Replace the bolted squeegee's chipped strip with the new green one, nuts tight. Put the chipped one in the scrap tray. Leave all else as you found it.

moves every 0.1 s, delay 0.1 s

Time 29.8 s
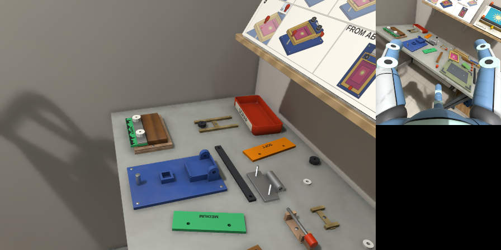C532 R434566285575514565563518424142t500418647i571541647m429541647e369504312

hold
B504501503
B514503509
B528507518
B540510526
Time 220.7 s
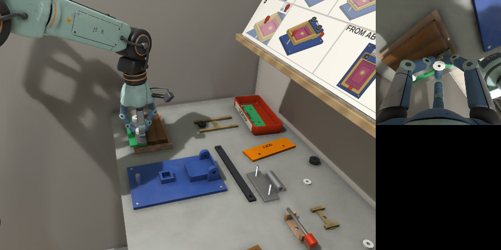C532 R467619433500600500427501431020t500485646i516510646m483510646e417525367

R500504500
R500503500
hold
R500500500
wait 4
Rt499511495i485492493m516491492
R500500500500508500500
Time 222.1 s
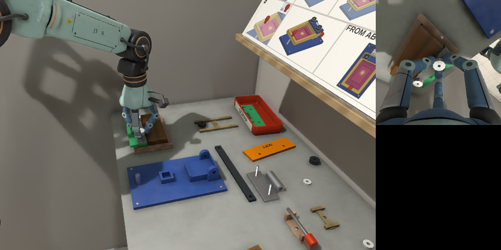C532 R467619433500600500403500475020t500485646i516510646m483510646e417525368

R500501499500556500500
R499501499500555500500
R499501499500556500500
R499501499500557500500
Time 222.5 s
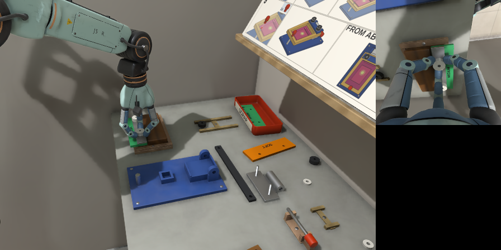C532 R467619432500600500417500556020t500485646i516510646m483510646e417525367

R498501500500556500500
R498501500500555500500
R499501500500556500500
R499501501500557500500
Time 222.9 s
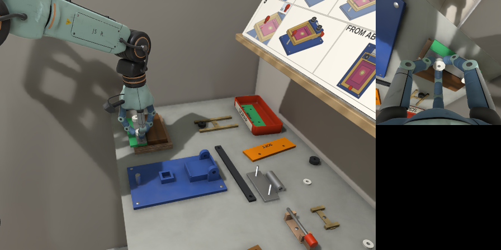C532 R466619432500600500477500597020t500485646i516510646m483510646e416525367

R499501501501556500500t499512494m517491491
R499501501501556500500
R499501501500557500500
R499501502500557500500
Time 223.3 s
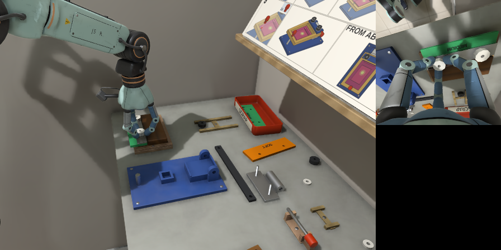C532 R466619432500600500558500582020t500485646i516510646m483510646e416524367

R500501502501555500500
R500501502501556500500
R500501502500556500500
R501501502500556500500t499511495i485492492m517491491
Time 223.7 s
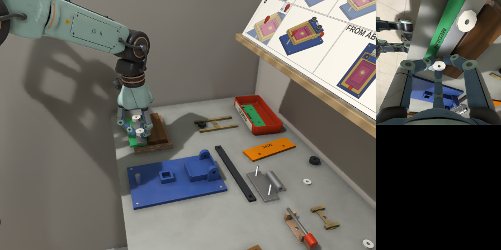C532 R466620433500600500600500510020t500485646i516510646m483510646e416525367

R501501501500555500500
R501501501501556500500
R501501501501557500500
R501501501500556500500
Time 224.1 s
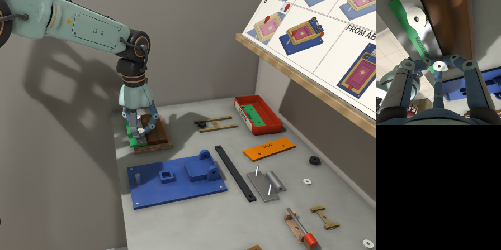C532 R466620433500600500573500432020t500485646i516510646m483510646e417525368

R502501500500556500500
R502501500500555500500
R501501500500556500500
R501501500500547499500
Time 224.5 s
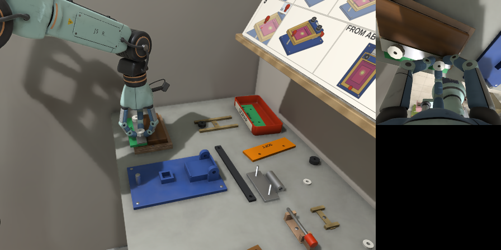C532 R467620433500600500487500401020t500485646i516510646m483510646e417525368

R501501500500525499500
R500501500500508500500t499511495
Rt499511495
Rt499511495i486491492
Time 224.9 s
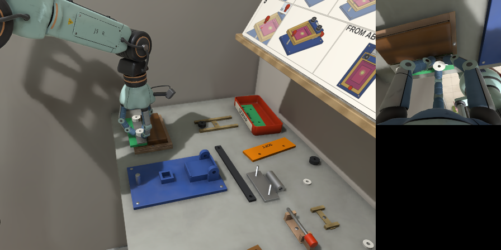C532 R467620433500600500454500411020t500485646i516510646m483510646e417525368

Rt499507497i491495496m511495495
Rt500501499i498499499m502499499
R500501500500499500500t500498500i501501500m499501500
R500501499500498500500t500496500i503502500m497502500
R499500499500489500500t500492500i505503500m495503500
R499500500500469500500t500491500i506503500m494503500
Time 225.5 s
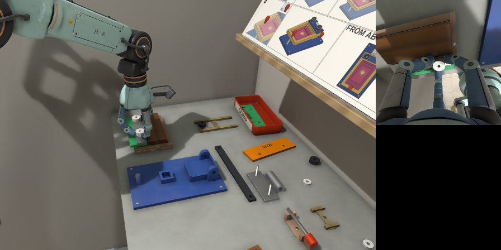C532 R467620433500600500461500408027t500481646i519512646m480512646e417525368

R500500500500451500500i503501500m498501500
R500500499500445500500t500497500
R499500499500444500500
R499499500500444500500t500501500
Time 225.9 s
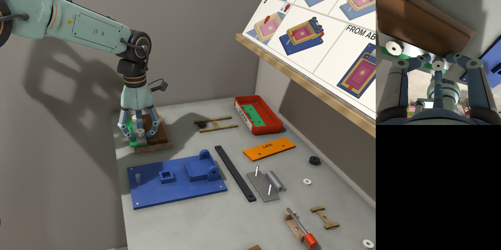C532 R466620433500600500527500404036t500474646i522513646m477513646e417525368

R500499500500443500500
R500500500499444500500
R500500500499444500500
R500500500500444500500
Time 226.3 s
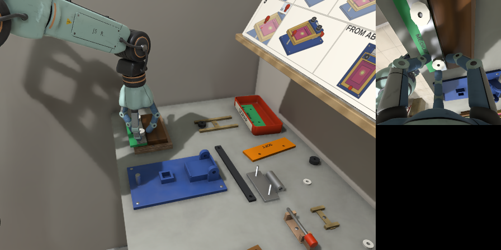C532 R466620433500600500594500467035t500475646i522513646m478513646e417525368

R500500500500445500500
R500500500500445500500
R500500500500445500500
R501500500499443500500
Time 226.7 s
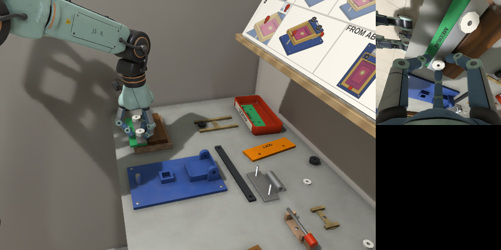C532 R466620433500600501592499538035t500475646i522513646m478513646e416525367

R500500500499444500500
R500501501500444500500
R500500500500444500500
R500500500499444500500
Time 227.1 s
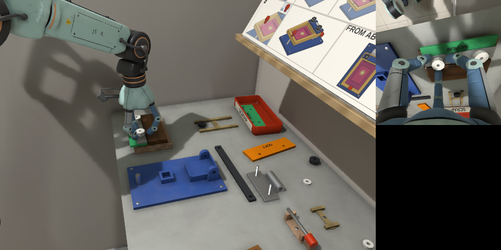C532 R466620433500600501532499595035t500475646i522513646m478513646e416525367

R500500500499445500500
R500500500500444500500
R500500500500444500500
R500500500499444500500
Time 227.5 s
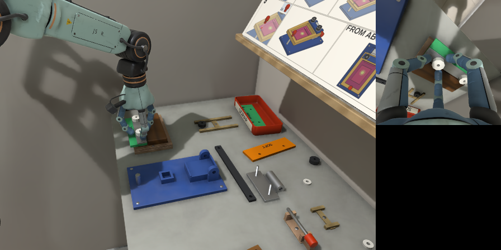C532 R466620433500600501442500581035t500475646i522513646m478513646e417525367

R500500500499443500500
R500500500500444500500
R500500500500445500500
R500500500500445500500
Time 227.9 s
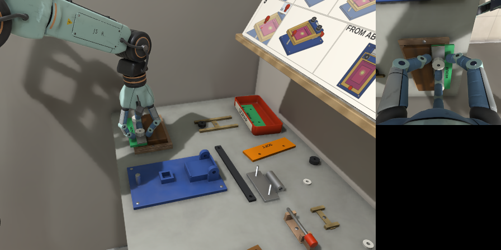C532 R466620433500600500402500520035t500475646i522513646m478513646e417525368

R500500500500445500500
R500500500499444500500
R500500500499453500500
R500500500500475500500
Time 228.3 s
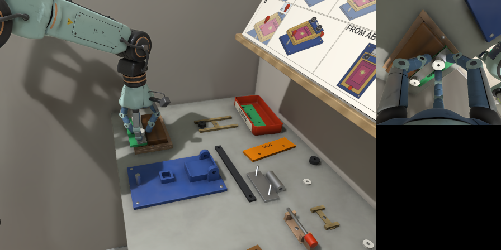C532 R466620433500600499423499436035t500475646i522513646m478513646e417525368

hold
hold
hold
Rt500504500i497498500m503498500
R500500500500501500500
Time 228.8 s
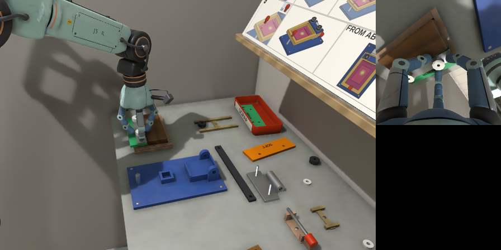C532 R466620433500600500428500431035t500475646i522513646m478513646e417525368

Rt500504500i497498500
R500500500500501500500t500504500i496498500m503498500
Rt500504500m503498500
R499500500500505500500t500504500i496498500
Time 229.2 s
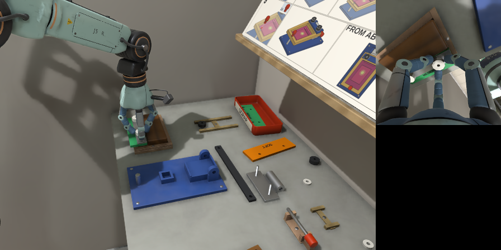C532 R466620433500600500427500432025t500480646i518510646m482511646e417525368

R499500500500524500500t500499500i496498500m503498500
R500500499500545500500i501500500m504498500
R500500499501555500500t500501499i499500499m501500500
R500500500501556500500t500508498i493497497m506497497
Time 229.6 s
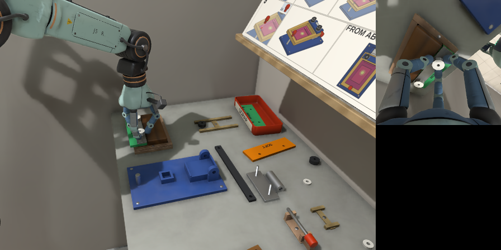C532 R466620433500600500404500471024t500479647i517509647m483510647e417525368

R500500500500556500500t500513495i487493493m511493493
R500500501500556500500t500515494i483491491m515490491
R500500501500555500500t500513494
R500500500500555500500m514489492
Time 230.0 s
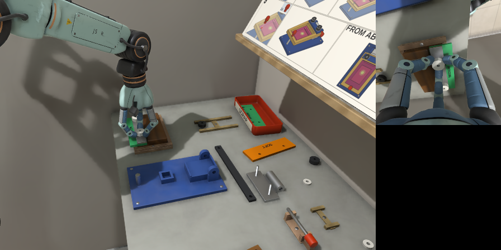C532 R466620433500600500421500561020t500483646i516509646m484510646e417525367

R500499500500556500500
R500499500500555500500
R500500500501556500500
R500500500501556500500
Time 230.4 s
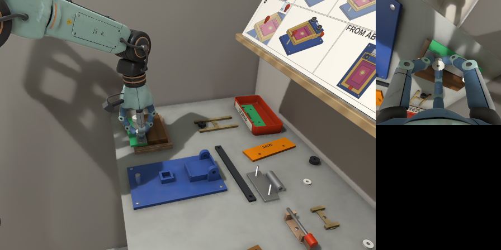C532 R466620433500600500493500600020t500483646i515509646m484510646e417525367

R500499500500556500500
R500499500500556500500
R500499500500556500500
R500499500501556500500
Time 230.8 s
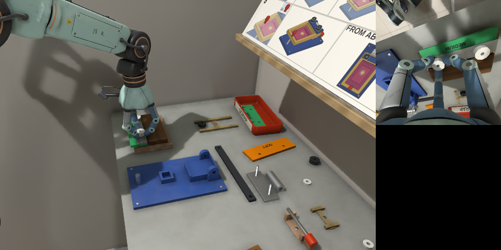C532 R466620433500600500563500578020t500483646i515509646m484510646e417525368

R500500499501555500500
R500499499500555500500
R500499500500555500500
R500499499500556500500
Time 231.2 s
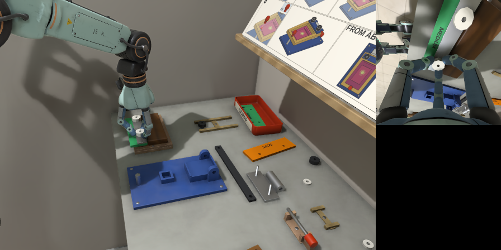C532 R466620433500600500600500495020t500483646i515509646m484510646e417525368

R500499499500557500500i485492492m514488491
R500500499500556500500
R500499499500556499500
R500499499500556499500
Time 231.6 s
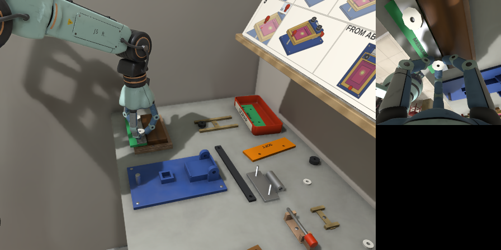C532 R466620433500600500570500429020t500482646i515509646m484509646e417525368

R499499499500556500500
R499499500501556500500
R499499500500556500500
R499499500500551500500
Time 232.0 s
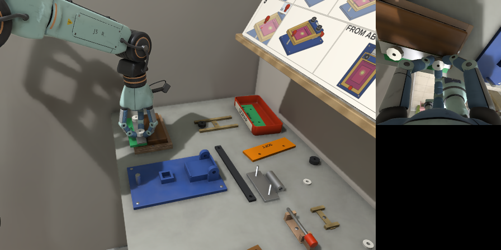C532 R466620433500600500482500402020t500482646i515509646m484509646e417525368

R499500500500532500500
hold
R499499500500502500500
hold
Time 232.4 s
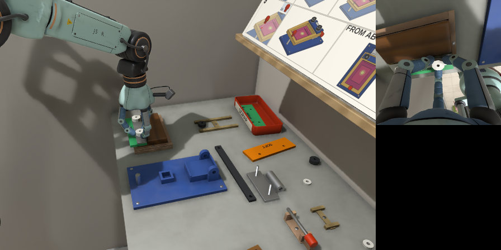C532 R466620433500600500454500411020t500482646i515508646m484509646e417525367

hold
Rt500510496i489495495m511491494
R499500500500498500500t500503498i496498498m504497498
Rt500499500i501500500m499501500
R499499500500495500500t500497500i503502500m497502500
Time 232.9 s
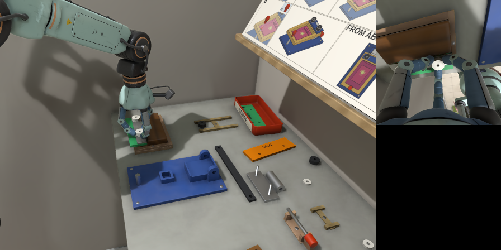C532 R466620433500600500455500411022t500481646i516509646m483510646e416525367

R500499500499475500500t500496500i504503500m496503500
R500500500499455500500t500494500i505503500m495503500
R500500500500446500500m497502500
R500500500500443500500t500497500i502501500
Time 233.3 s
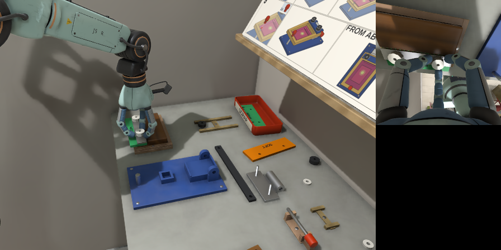C532 R466620433500600500499500400032t500476647i520511646m480512646e417525367

R500500500500444500500i501501500
R500500501500445500500t500501500
R500500500499444500500
R500500500499444500500
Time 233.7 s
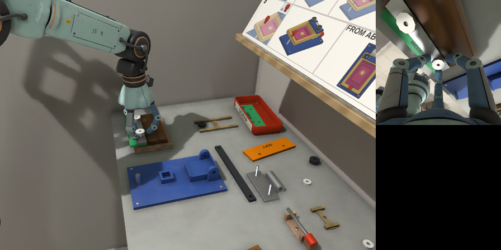C532 R466619433500600500581500441034t500475647i522512646m479513646e416525367

R500500500500444501500
R500500500500443501500
R500500500500444500500
R500500500500445500500
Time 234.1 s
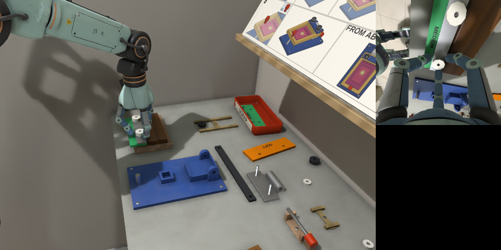C532 R466619433500600500599500513034t500475647i522513646m479513646e417525367

R500500500500445500500
R500500500500444500500
R500500500499444500500
R500500500499443500500
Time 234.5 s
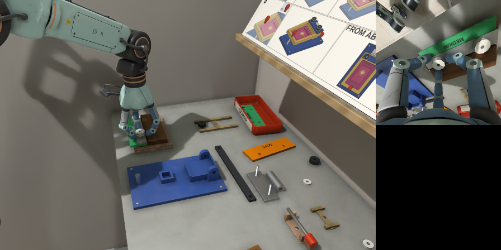C532 R466619433500600500548500588034t500475647i522513646m479513646e417525367

R500500500500444500500
R500500500500445500500
R500500500500445500500
R500500500500444500500
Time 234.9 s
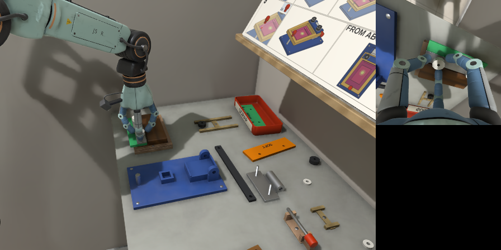C532 R466619433500600500477500597034t500475647i522513646m479513646e417525367

R500500500500444500500
R500500500499443500500
R500500500499444500500
R500500500500445500500
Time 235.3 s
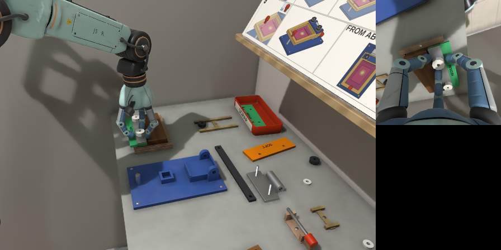C532 R466619433500600500407500536034t500475647i522513646m479513646e417525368

R500500500500445500500
R500500500500444500500
R500500500500444500500
R500500500500447500500
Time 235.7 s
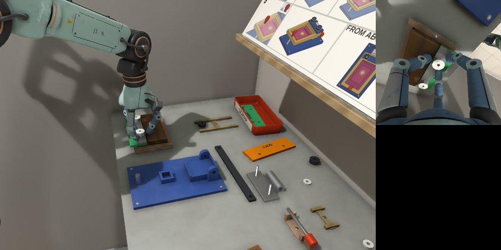C532 R466619433500600500411500455034t500475647i522513646m479513646e417525368

R500500500500468500500
R500500500500488500500
hold
hold
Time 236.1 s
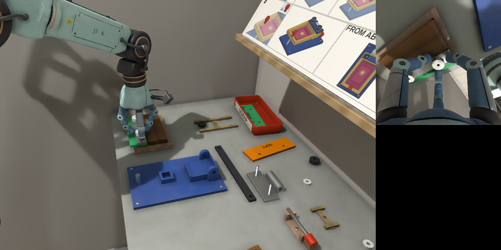C532 R466619433500600500428500431034t500475647i522513646m479513646e417525368

Rt500505500i496498500m503498500
R499500500500501500500
Rt500505500
R500500500500501500500t500505500i496498500m503498500
Rt500501500i496498500m503498500
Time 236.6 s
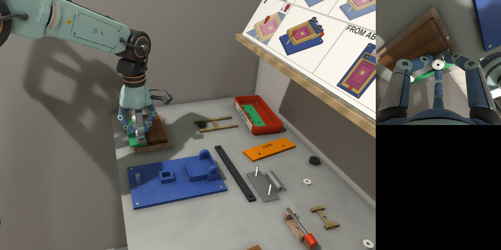C532 R466619433500600500427500432027t500479647i519511646m481511646e417525367

R500500500500505500500i496498500m503498500
R500500500500524500500t500502499i500499500m499500500
R500500500500545500500t500507497i495497497m505497497
R500500500500555500500t500512495i488494494m511493494
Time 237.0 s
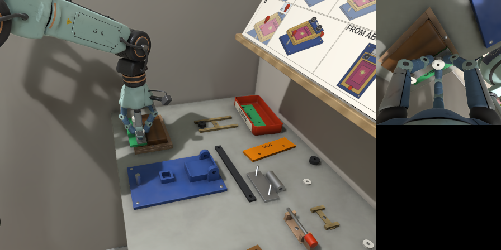C532 R466619433500600500417500444024t500480647i517509647m483510647e417525367

R500500500500556500500t500515493i484491491m516490491
R500500500500555500500t500514494m515491492
R499499500500556500500
R499499500500556500500
